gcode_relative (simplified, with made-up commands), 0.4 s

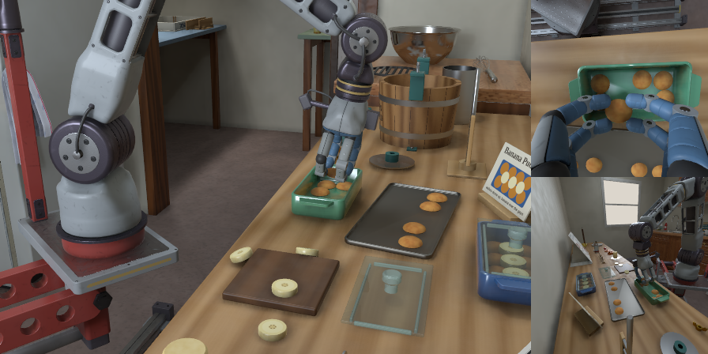R 640 -320 60, -9 15 -98, 85 53 0, 17, tips 18 -18 130, 18 16 130, -18 16 131, -18 -18 131. Base. Camera -67 -1044 422, 57 75 -34, 79 -61 -1

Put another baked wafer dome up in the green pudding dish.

G91 G1 X-11.6 Y22.4 Z-8.2 A1.3 B1.0 C0.7 S15.0
